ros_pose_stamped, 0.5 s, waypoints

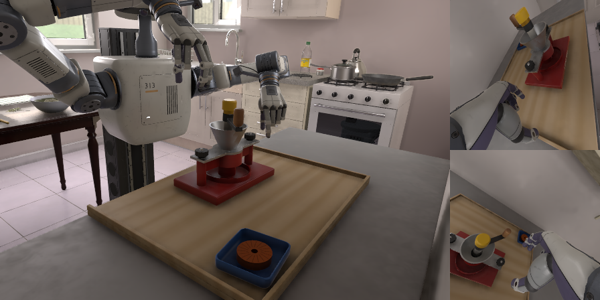R 445 -136 1116, 0 0 -100, 100 -2 0, 72, tips 15 3 124, 24 90 125, 6 90 125, -10 40 66, -21 39 59. L 416 188 936, 1 0 -100, -76 65 -1, 48, tips 15 -4 124, 15 -90 125, 6 -44 74, -10 -40 66, -22 -39 60. Base. Camera 1004 -589 1210, -66 67 -34, 70 71 3
right_pose: {position: {x: 0.4446, y: -0.1358, z: 1.1165}, orientation: {x: 0.714, y: 0.700, z: 0.003, w: 0.000}}
right_gripper: {position: 0.0716}
right_thumb: {thumb_x: 0.0150, thumb_y: 0.0033, thumb_z: 0.1243}
right_index: {index_x: 0.0237, index_y: 0.0901, index_z: 0.1252}
right_middle: {middle_x: 0.0061, middle_y: 0.0897, middle_z: 0.1251}
right_ring: {ring_x: -0.0097, ring_y: 0.0404, ring_z: 0.0657}
right_little: {little_x: -0.0210, little_y: 0.0387, little_z: 0.0591}
left_pose: {position: {x: 0.4155, y: 0.1880, z: 0.9364}, orientation: {x: -0.420, y: 0.908, z: -0.003, w: 0.002}}
left_gripper: {position: 0.0480}
left_thumb: {thumb_x: 0.0149, thumb_y: -0.0039, thumb_z: 0.1239}
left_index: {index_x: 0.0147, index_y: -0.0903, index_z: 0.1249}
left_middle: {middle_x: 0.0062, middle_y: -0.0436, middle_z: 0.0742}
left_ring: {ring_x: -0.0098, ring_y: -0.0405, ring_z: 0.0660}
left_little: {little_x: -0.0215, little_y: -0.0387, little_z: 0.0597}
base: {forward: 0.0000, left: 0.0000, turn_left: 0.000}

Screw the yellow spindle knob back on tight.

right_pose: {position: {x: 0.4443, y: -0.1396, z: 1.1155}, orientation: {x: 0.708, y: 0.707, z: 0.000, w: 0.003}}
right_gripper: {position: 0.0717}
right_thumb: {thumb_x: 0.0155, thumb_y: 0.0031, thumb_z: 0.1242}
right_index: {index_x: 0.0237, index_y: 0.0901, index_z: 0.1250}
right_middle: {middle_x: 0.0061, middle_y: 0.0899, middle_z: 0.1251}
right_ring: {ring_x: -0.0098, ring_y: 0.0404, ring_z: 0.0652}
right_little: {little_x: -0.0210, little_y: 0.0388, little_z: 0.0588}
left_pose: {position: {x: 0.4157, y: 0.1885, z: 0.9360}, orientation: {x: -0.420, y: 0.908, z: -0.002, w: 0.002}}
left_gripper: {position: 0.0481}
left_thumb: {thumb_x: 0.0150, thumb_y: -0.0038, thumb_z: 0.1239}
left_index: {index_x: 0.0147, index_y: -0.0902, index_z: 0.1249}
left_middle: {middle_x: 0.0063, middle_y: -0.0436, middle_z: 0.0743}
left_ring: {ring_x: -0.0098, ring_y: -0.0405, ring_z: 0.0653}
left_little: {little_x: -0.0213, little_y: -0.0387, little_z: 0.0598}
